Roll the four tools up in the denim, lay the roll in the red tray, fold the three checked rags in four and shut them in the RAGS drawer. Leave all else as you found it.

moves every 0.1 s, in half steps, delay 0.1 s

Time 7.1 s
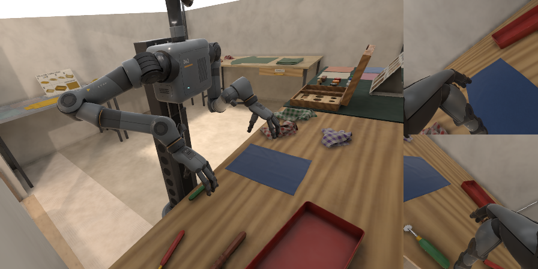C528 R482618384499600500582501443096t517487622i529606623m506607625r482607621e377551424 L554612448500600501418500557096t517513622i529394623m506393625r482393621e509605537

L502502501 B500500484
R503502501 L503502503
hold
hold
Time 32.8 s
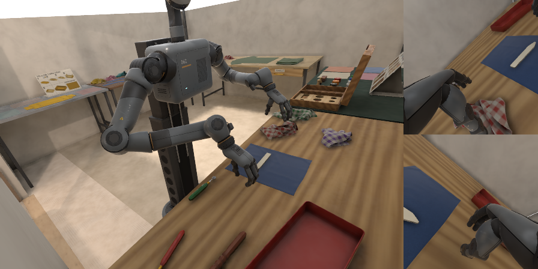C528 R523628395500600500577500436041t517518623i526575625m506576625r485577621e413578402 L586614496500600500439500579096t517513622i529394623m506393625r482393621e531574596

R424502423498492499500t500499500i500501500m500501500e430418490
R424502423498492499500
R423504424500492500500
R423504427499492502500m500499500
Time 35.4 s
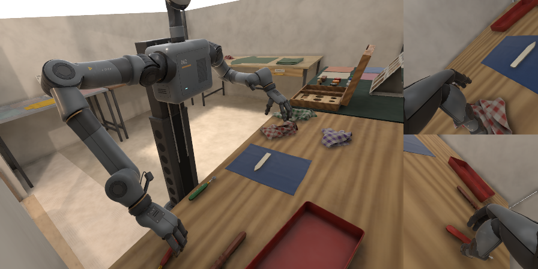C528 R461636343500600500589500454042t517518623i526576625m506576625r485577621e395524396 L586614496500600500439500579096t517513622i529394623m506393625r482393621e531574596

R501526498
R500522500
R500516500
R500510500
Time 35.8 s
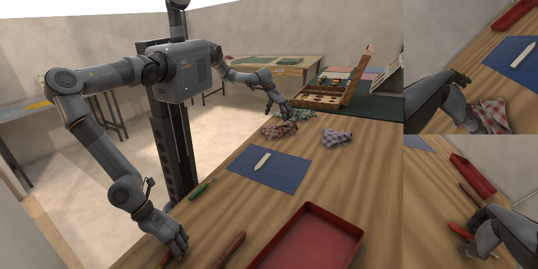C528 R461641343500600501589500454042t517518623i526576625m506576625r485577621e395529395 L586614496500600500439500579096t517513622i529394623m506393625r482393621e531574596

Rm500501500
hold
hold
Rt500504500i500495500m500495500r500495500
hold
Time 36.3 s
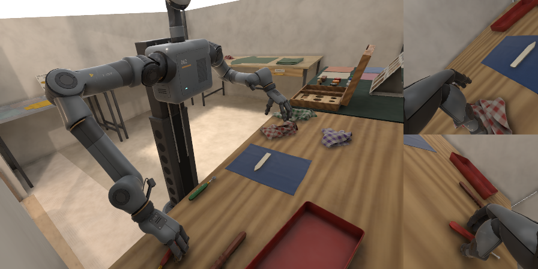C528 R461641343500600500589500454042t517518623i526576625m506576624r485577621e395529395 L586614496500600500439500579096t517513622i529394623m506393625r482393621e531574596

Ri500495500m500495500r500495500
Rt500505500i500495500m500495500r500495500
Ri500495500m500495500r500495500
Rt500505500i500495500m500495500r500495500
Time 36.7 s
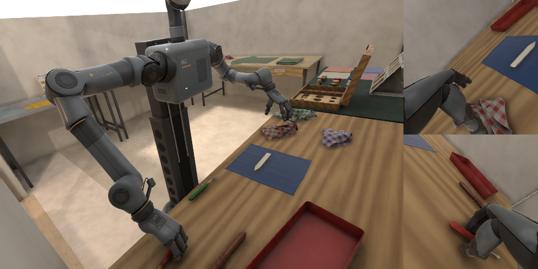C528 R461641343500600501589501454034t517519624i526569625m506569625r485569621e395529395 L585614496500600500439500579096t517513622i529394623m506393625r482393621e531574596

Rt500506500i500495500m500495500r500495500
Ri500495500m500495500r500495500
Rt500507500i499495500m500495500r500495500
R500508497498500499500t500507500i499495500m500495500r500495500
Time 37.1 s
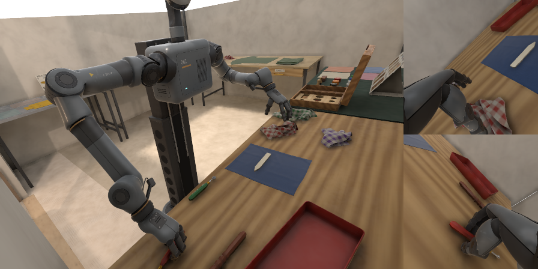C528 R461641343499600501589501454025t516521624i525563625m506563625r486563621e395529395 L585614496500600500439500579096t517513622i529394623m506393625r482393621e531574596

Rt500508500i499494500m500495500r500495500
Rt500509499i499494500m500495500r500495500
Rt500510499i499494500m500495500r500495500
Rt501509499i499494500m500495500r500494500
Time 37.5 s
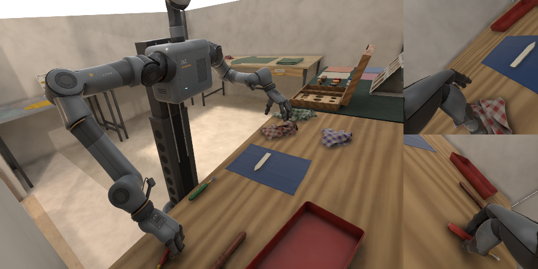C528 R461641343500600500589500454015t516525624i524556625m506557625r487557621e395530395 L585614496500600500439500579096t517513622i529394623m506393625r482393621e531574596

Rt501507499i500497499m500499499r501493500
Rt501513497i500495497m500498498r500498499
Rt502519495i499493496m500497498r500497498
Rt502520494i499492496r500497499
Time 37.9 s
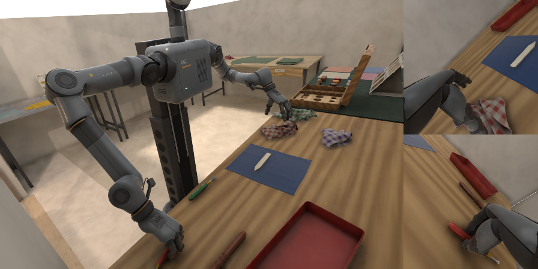C528 R461641343500600500589500454012t516526624i524555625m506555624r487553621e395530395 L586614496500600500439500579096t517513622i529394623m506393625r482393621e531574596

Rt502520494i499490496m500496498r500498499
R501508498
Rr500497499
Rr500498499
hold
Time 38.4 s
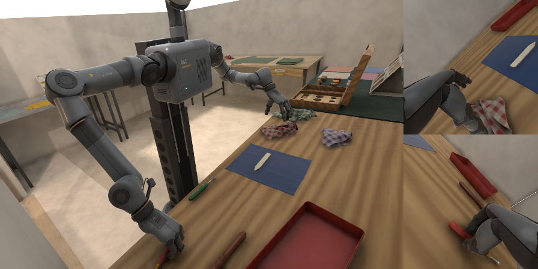C528 R461641343500600500589500454011t517528624i524555625m506555624r487553621e395530395 L585614496500600500439500579096t517513622i529394623m506393625r482393621e531574596

R500500500
R500488500
R503476500
R503470503
R503468503
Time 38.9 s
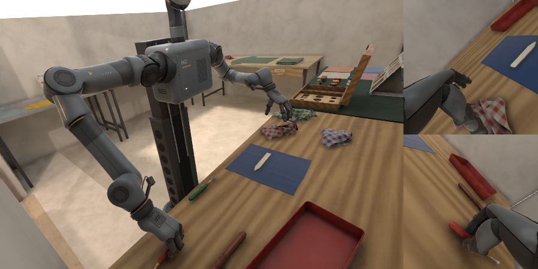C528 R462638343500600500589500454011t517528624i524555625m506555624r487554621e394527396 L586614496500600500438500579096t517513622i529394623m506393625r482393621e531574596

R502470501
R503478500 L500502500
hold
hold
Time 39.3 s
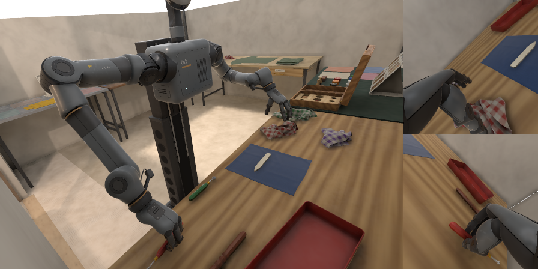C528 R462632343500600500589500454011t517528624i524555625m506555624r487554621e395521396 L586614496500600500439500579096t517513622i529394623m506393625r482393621e531574596

hold
R517498511
R533496523500502500500
R554494535
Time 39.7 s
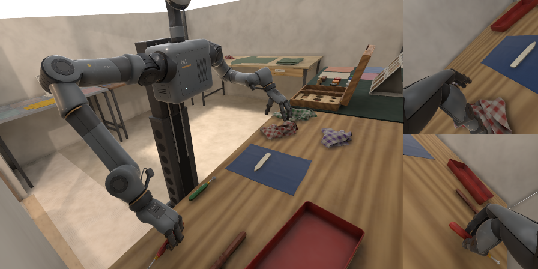C528 R463631344500600500589500454011t517528624i524555625m506555624r487554621e395521397 L585614496500600500439500579096t517513622i529394623m506393625r482393621e531574596

R570490544500504500500
R577490549500504500500t500519495i499489496m500496499
R575492553500504500500
R573494556
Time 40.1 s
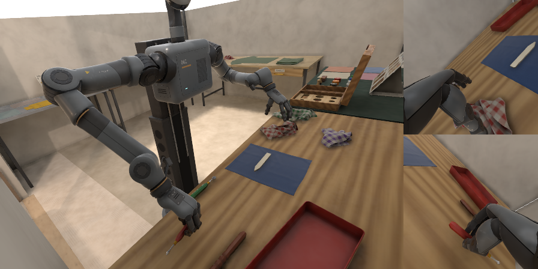C528 R477629353500600500587500451011t517528624i524555625m506555624r487554621e391530399 L586614496500600500439500579096t517513622i529394623m506393625r482393621e531574596

R570496559500504500500e503562503
R568496562e509564502
R564498567500502500500e513566503
R562502573501502498500e519570505
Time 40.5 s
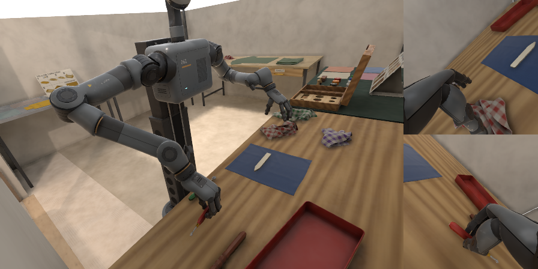C528 R493628366500600500586500449011t516528624i524555625m506555625r487554621e392544399 L586614496500600500439500579096t517513622i529394623m506393625r482393621e531574596

R560502577501504498500e523572507
R561502583500504500500e533576507
R564502585e542580509
R567504588500502500500e552582513
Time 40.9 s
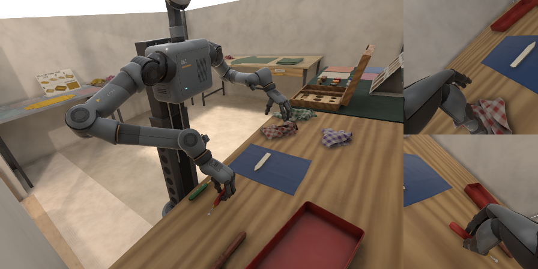C528 R506628382500600500585500447011t516528624i524555625m506555625r487554621e397560400 L585614496500600500439500579096t517513622i529394623m506393625r482393621e531574596

R566506589501504498500e561580515
R566506589501504498500e570574517
R567508588t502518495m500494497
R566508587500502500500
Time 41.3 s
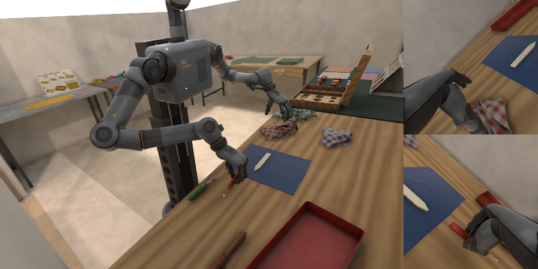C528 R520628402500600500583500445011t516528624i524555625m506556625r487554621e410578404 L586614496500600500439500579096t517513622i529394623m506393625r482393621e531574596

R564508585500502500500
R561508583500502500500
R558508577500502500500e578538529
R554508572e572530527
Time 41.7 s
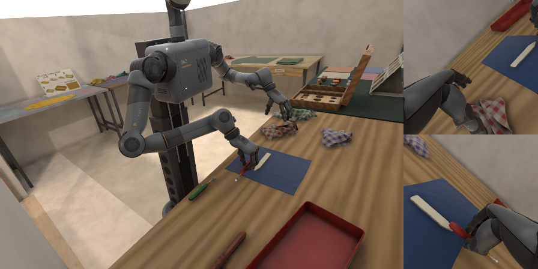C528 R535630420500600500583500444011t516528624i524555625m506555625r487554621e427591410 L586614496500600500439500579096t517513622i529394623m506393625r482393621e531574596

R550510565e566524527
R543512560e558520528
R542514556e551516530
R537520552501502498500e546512529
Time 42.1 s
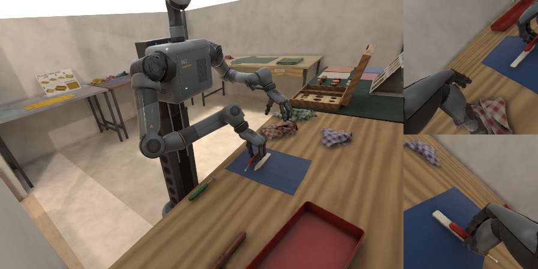C528 R546631435500600500582500443011t516528624i524555625m506555625r487554621e442596416 L586614496500600500439500579096t517513622i529394623m506393625r482393621e531574596

R530524549
R521522534
R512520520
R505518507
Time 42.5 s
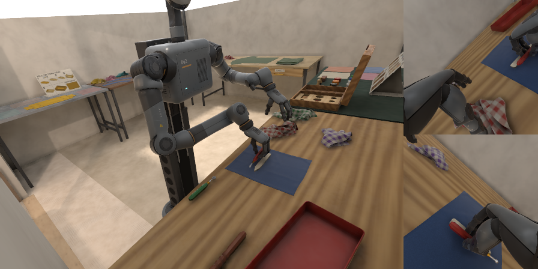C528 R552636445500600500582500442011t516528624i524555625m506555625r487554621e450599422 L586614496500600500439500579096t517513622i529394623m506393625r482393621e531574596

R500518500
R500514500
R500510500
hold
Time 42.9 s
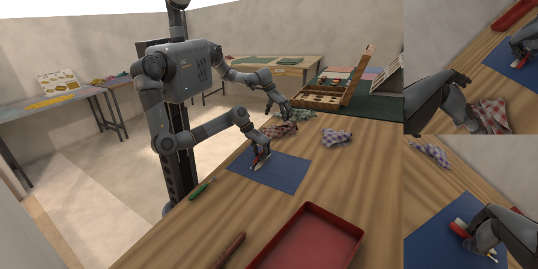C528 R553639446500600500582500443011t516528624i524555625m506555625r487554621e450599423 L586614496500600500439500579096t517513622i529394623m506393625r482393621e531574596

hold
R497506500
R496506502
hold
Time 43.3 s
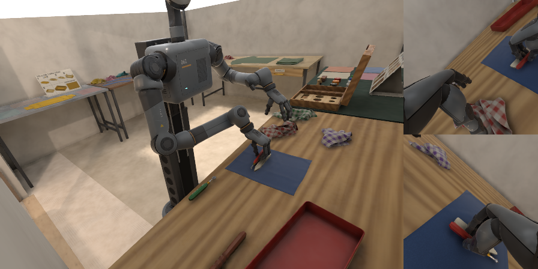C528 R553639446501600500582500443011t516528624i524555625m506555625r487554621e450599423 L586614496500600500439500579096t517513622i529394623m506393625r482393621e531574596

hold
R500502500
hold
Rt502516496i499491497m500496498
Rt501507499i500496499m500498499r500499500
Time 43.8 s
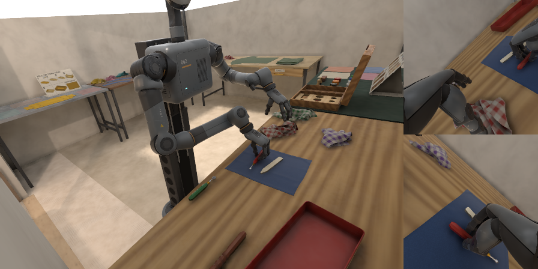C528 R553640446500600500582500443011t516528624i524555625m506555625r487554621e450599423 L586614496500600500439500579096t517513622i529394623m506393625r482393621e531574596

Rt500499500i500500499m500501500r500501500
Ri500501500
Rt500499500i500502500m500502500r500502500
Rt500498500i500502500m500502500r500503500
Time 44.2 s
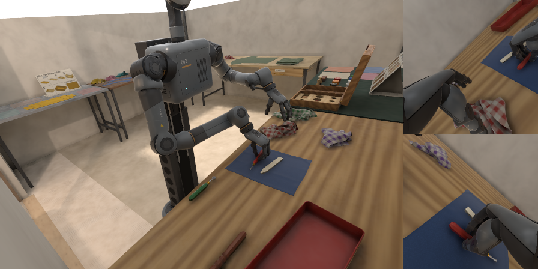C528 R553640446500600500582500443014t516526624i524556625m506556625r487554621e450599423 L586614496500600500439500579096t517513622i529394623m506393625r482393621e531574596

Rt500496500i500505500m500505500r499506500
Rt500493499i501512500m500512500r499512500
Rt501496499i501512500m500511500r499510500
Rt501500500r499509500
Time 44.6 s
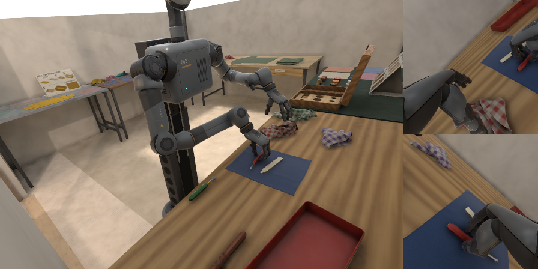C528 R553639446500600500582500443024t516522624i525562625m506562625r486561621e450599423 L586614496500600500439500579096t517513622i529394623m506393625r482393621e531574596

Rt501503500i500503500
Rt500503500
hold
hold
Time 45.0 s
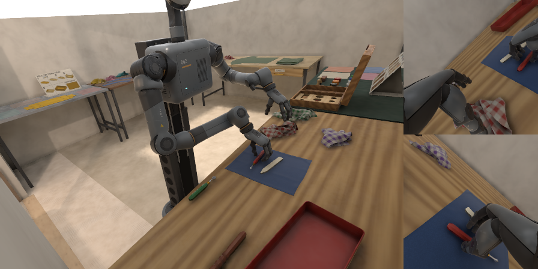C528 R553639446500600500582500443031t517523624i526570625m506570625r485570621e450599423 L586614496500600500439500579096t517513622i529394623m506393625r482393621e531574596

R500494500500500503500t500499500i500501500m500501500r500501500
R501484498502500504500t500494500i501506500m500507500r499507500
R504474495505502507500t500490500i501510500m500510500r499510500
R506474490508504512500
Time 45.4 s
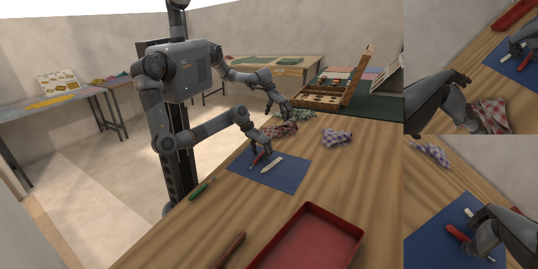C528 R553637446498600501582502442037t517520624i526574625m506574625r485574621e451599423 L586614496500600500439500579096t517513622i529394623m506393625r482393621e531574596

R515480476511504517500
R524490462516506521500
R534496450518506523500
R538498443518506523500e558476487
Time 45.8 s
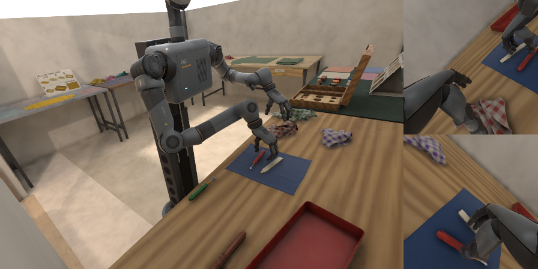C528 R556633440485598512578519440050t517514624i527580625m506580625r484580621e457598423 L586614496500600500439500579096t517513622i529394623m506393625r482393621e531574596

R529502456514504517500
R518508476509502511500
R509518486
R506524490502502501500
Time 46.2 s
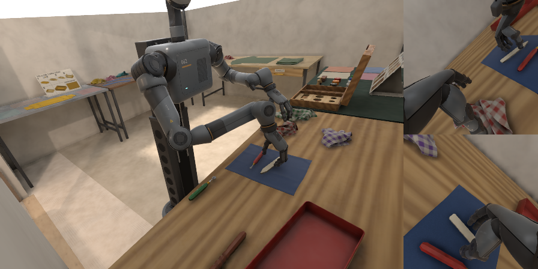C528 R561634432474594521573533441050t517513624i527580625m506580625r484580621e467594421 L586614496500600500439500579096t517513622i529394623m506393625r482393621e531574596

R502526494
R501520498500500500500
R500512500
R500506500
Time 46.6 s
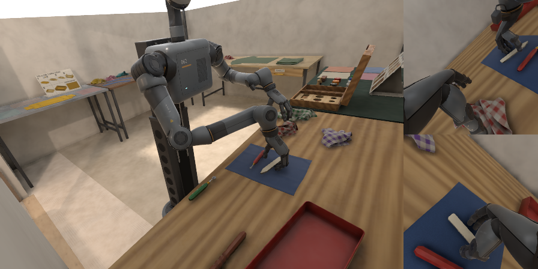C528 R562638431474594522573534441050t517513624i527580625m506580625r484580621e467594421 L586614496500600500439500579096t517513622i529394623m506393625r482393621e531574596

hold
hold
R495502503
R491502508
R484502513
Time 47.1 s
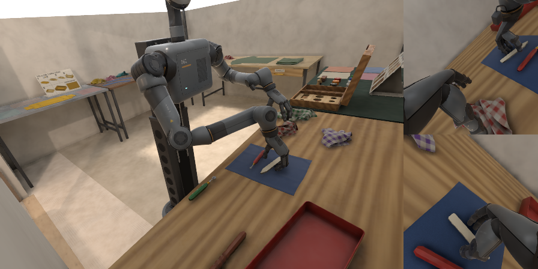C528 R562638432474594522573534441050t517513624i527580625m506580625r484580621e467594421 L586614496500600500439500579096t517513622i529394623m506393625r482393621e531574596

R480500514500498500500
R479502516
R477502518
R479502519
